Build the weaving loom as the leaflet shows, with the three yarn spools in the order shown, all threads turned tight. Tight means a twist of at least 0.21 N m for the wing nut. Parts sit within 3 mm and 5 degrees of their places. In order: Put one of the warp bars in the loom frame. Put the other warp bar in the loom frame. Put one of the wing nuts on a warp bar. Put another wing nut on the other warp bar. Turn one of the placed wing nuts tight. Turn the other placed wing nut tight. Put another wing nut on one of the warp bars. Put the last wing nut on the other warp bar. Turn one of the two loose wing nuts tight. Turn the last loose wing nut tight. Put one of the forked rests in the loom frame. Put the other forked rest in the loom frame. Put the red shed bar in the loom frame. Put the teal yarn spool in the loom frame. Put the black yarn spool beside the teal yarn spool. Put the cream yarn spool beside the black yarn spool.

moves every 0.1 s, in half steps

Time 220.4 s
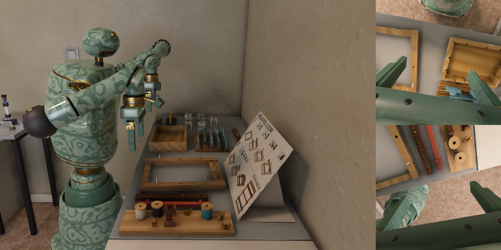C519 R460590462501600500497500400110e398563434 L456589568500600500504500600110e464525640

hold
R500506500 L500506500e492488498
R500520500e502514499 L501520502e484482494
R500532500e499522498 L500530500e481486493
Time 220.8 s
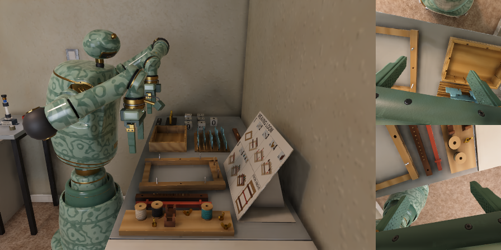C519 R460593462501600500497500400110e398565434 L457593568500600500504500600110e462523639

R500532500e494516499 L500528500e486494493
R497516499e482486502 L498516501e485490491
Re478458503 L496502501e488488496
L496498501e493492497
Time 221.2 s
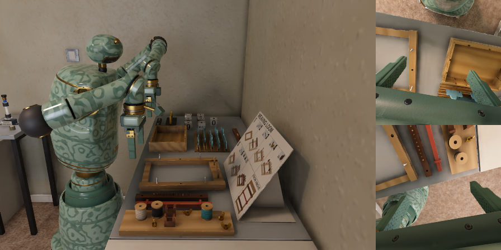C519 R459596462501600499497499400110e396563434 L456595568500600500504500600110e459521638

hold
R501500502
hold
B501500499
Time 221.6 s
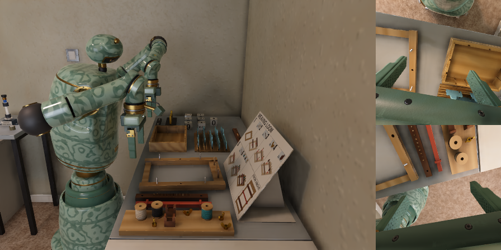C519 R460596462501600500497500400110e395562434 L456596568500600500504500600110e459521638

B504499496
B509497492
B514495487
B518494484
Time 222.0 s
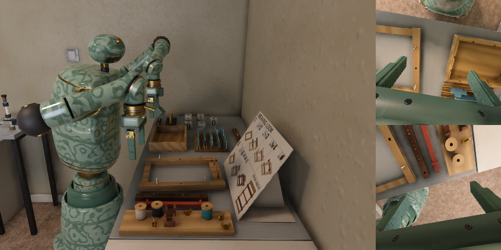C519 R461596458501600500494500400110e395562433 L461596564500600500507500600110e464521635

B521493481
B523492479
B524491478
B524491477
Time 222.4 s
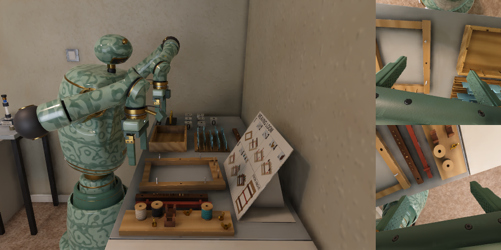C519 R463597448501600500488500401110e396562428 L470596554500600500513500599110e477521625

B524491477
B523492479
B521493482
B518494484
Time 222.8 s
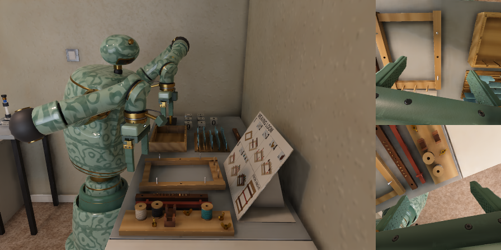C519 R465597439501600500482500402110e397562422 L478596545500600500519500598110e489521615

B513496488
B508497492
hold
hold
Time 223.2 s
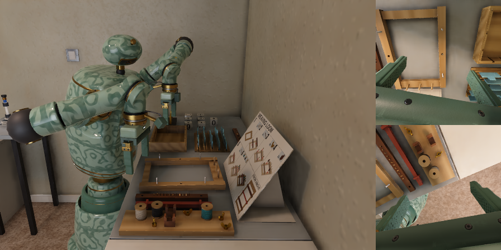C519 R465597436501600500480500402110e397562420 L480596541500600500521500598110e494521610

hold
hold
R500500500
hold
hold
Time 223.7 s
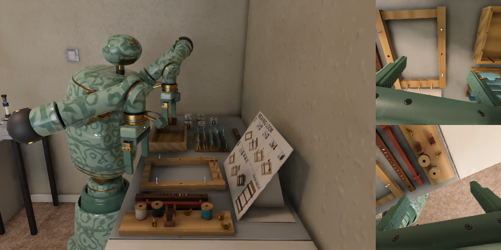C519 R465597436501600500480500402110e397562420 L480596541500600500521500598110e494521610

R506508513500498500460 L512504514500506500460
R514518525500496500460 L524508525500510500460
R517524530500496500460 L530510531500512500460
R515522531500496500476 L528510532500512500476
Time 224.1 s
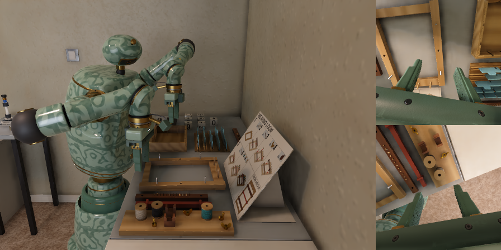C519 R468601441501600499482500402046e399562420 L485597546500600500528500596047e496523615

R519530540500494500500 L537512538500516500500
R537550564500490500500e548416514 L560520559500526500500
R552568588500486500500 L581528581500534500500
R556576597500484500500 L588530591500538500500
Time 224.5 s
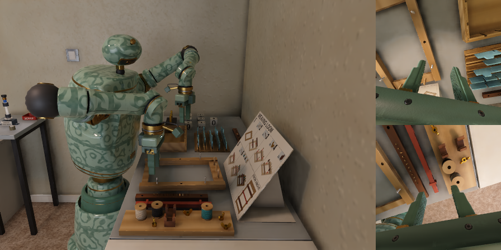C519 R476612455499600499491498400046e410545423 L499602560499600499546501589047e501532629

R554580594502484499500 L587530589502538499500
R549586585503486498500 L586528587502538499500
R539586570503488498500 L586528587502538499500
R523574542e575524520 L587528586502536499500
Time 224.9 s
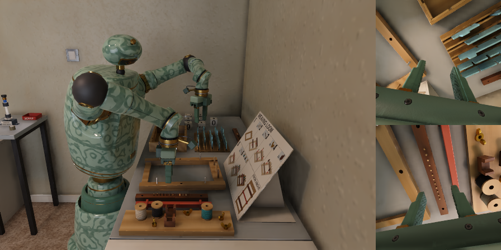C519 R486630472499600499501499400046e437540430 L518608578499600500569501572047e501546647

R510554520e540526507 L587528586502536499500
R503528505501500497500 L587528586502538499500
L589528588501538497500
L589528588499538498500
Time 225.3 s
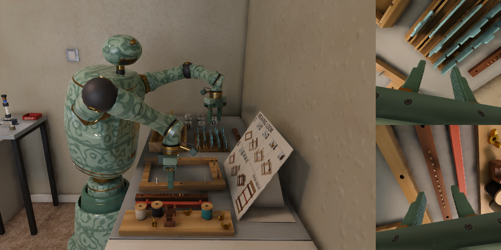C519 R487636474500600500501500400046e442543431 L537615597500600500586501550047e499557658

L589528588502538499500
L590528587502538499500
L589526585501538497500
L589526585499536498500
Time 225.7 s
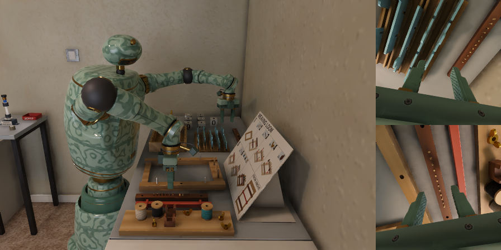C519 R487636474500600500501500400046e442543431 L554620613499600500596501527047e498565660

L587530582501536497500
L582542578501534497500
L568550563501528497500
L541552538501518497500
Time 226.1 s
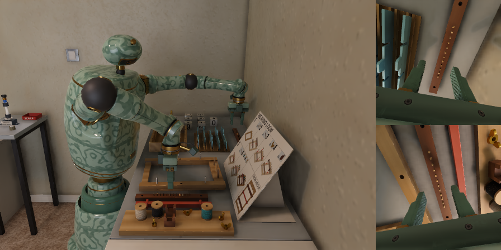C519 R487636474500600500501500400046e442543431 L571631631499600500600501502047e502573654

L520544516501508497500
L508522502
hold
hold
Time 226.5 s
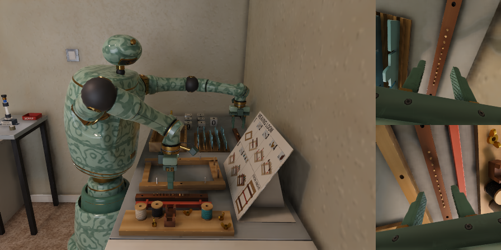C519 R487636474500600500501500400046e442543431 L573636631500600500600500500047e503576652

hold
hold
hold
L499496498
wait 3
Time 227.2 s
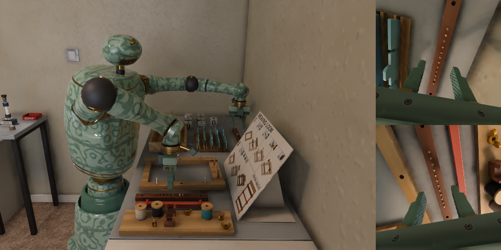C519 R487636474500600500501500400046e442543431 L573635631500600500600500500047e503576652

R501518502502498499500 L503518498
R504538502502496499500 L505538497
R503550501 L502550496
R501550502 L502548499
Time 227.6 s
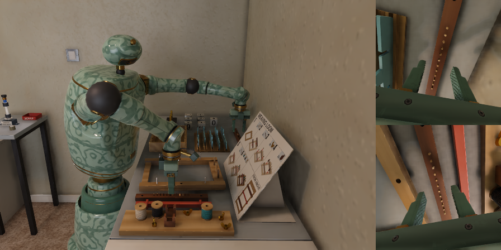C519 R488643474500600500503500400046e445546432 L574642630500600500600500501047e504579650

R498546501 L498544501
R497538499 L497538499
R500522500e507516496 L500522500
R500506500e499510496 L500506500e501496497
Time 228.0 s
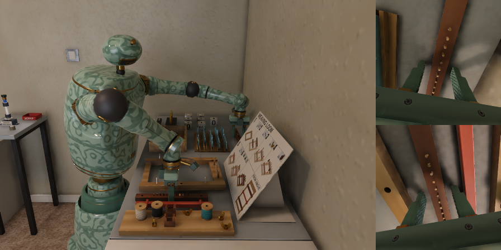C519 R488651474500600500503500400046e449551432 L574650630500600500600500501047e504583649

hold
hold
hold
R500500500500500500460 L500500500500500500460
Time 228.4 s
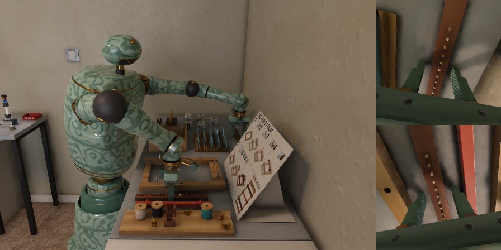C519 R488651474501600500503500400046e449551432 L574650630500600500600500500047e505582649

R498498501500500500460 L498498501500500500460
R498498501500500500463 L498498501500500500465
hold
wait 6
R497498499
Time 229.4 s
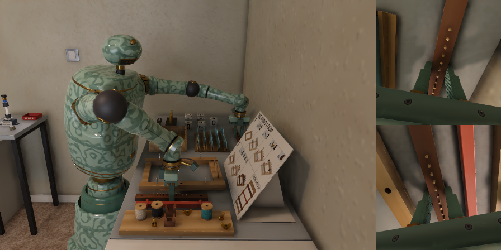C519 R488651474500600500503500400025e449551432 L574650631500600500600500501025e505582649

L498498501
hold
R500498500
hold
R500492500
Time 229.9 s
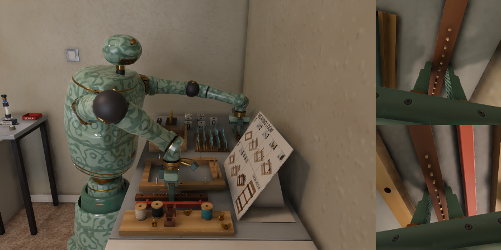C519 R488651474500600500503500400025e449551432 L574650631500600500600500500025e504582649

R498466501
R497434499
R491404501
R484388501e443448494
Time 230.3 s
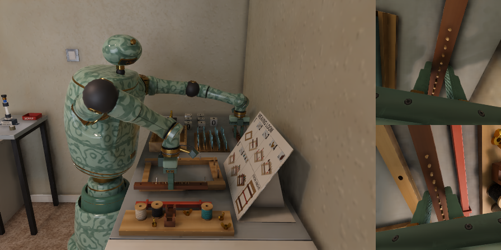C519 R487638474501600501503500400025e443544431 L574650631500600500600500501025e504582649

R471384503e431454490
R456390502e425460492
R442402502
R433414503
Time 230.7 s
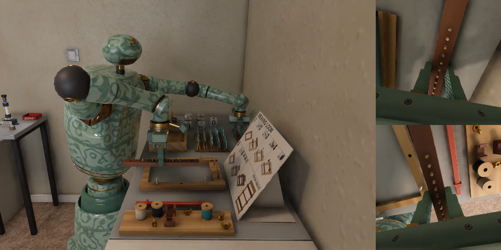C519 R477613474501600501503501400025e426535429 L574650631500600500600500500025e504582649

R440432503
R455454501
R474476500
hold
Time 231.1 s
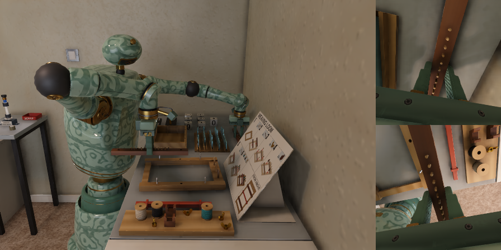C519 R469604475501600500503500400025e415533428 L574650631500600500600500501025e504582649

hold
hold
R489514469e475544476
R477530439
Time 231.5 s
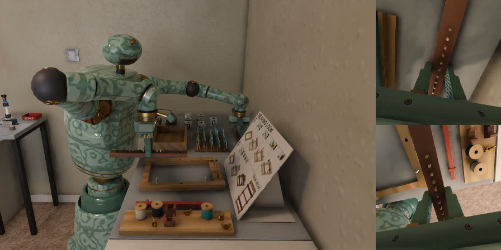C519 R468605472501600500503500400025e413537426 L574650631500600500600500501025e504582649

R474534435
R479528447
R481524453e462602479
R480524455498498501500e472648483
